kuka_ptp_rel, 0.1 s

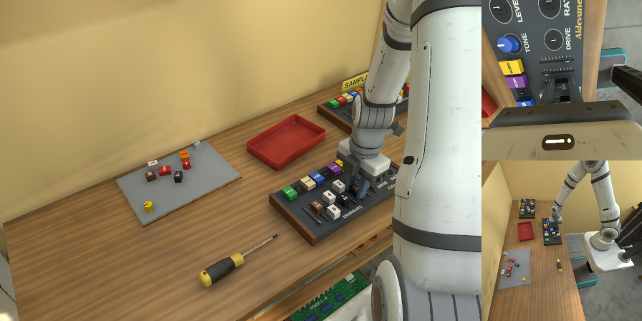R joints 40 33 126 0 21 50, 380 -270 898, 0 0 -100, -100 1 0, 25. Torso joints 566. Base. Camera 3 267 1541, 65 -38 -66, -55 -83 -6

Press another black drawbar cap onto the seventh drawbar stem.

PTP_REL {A1 0.07, A2 0.03, A3 0.02, A4 0.34, A5 -0.04, A6 -0.36}
GRIP(35.3)
